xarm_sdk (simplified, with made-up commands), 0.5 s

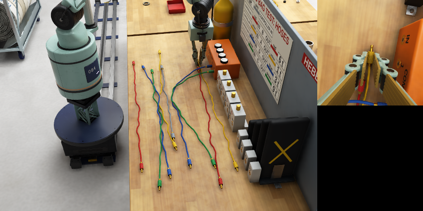R 729 237 829, -8 11 -99, 80 60 0, 13. Base. Camera 1419 -1261 1895, -41 64 -65, 86 51 -4
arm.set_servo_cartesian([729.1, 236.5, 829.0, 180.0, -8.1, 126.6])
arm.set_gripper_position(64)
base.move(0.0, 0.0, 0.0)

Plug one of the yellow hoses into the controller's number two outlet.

arm.set_servo_cartesian([724.8, 232.1, 859.1, 180.2, -8.1, 110.6])
arm.set_gripper_position(2)
base.move(0.1, 0.0, 0.0)
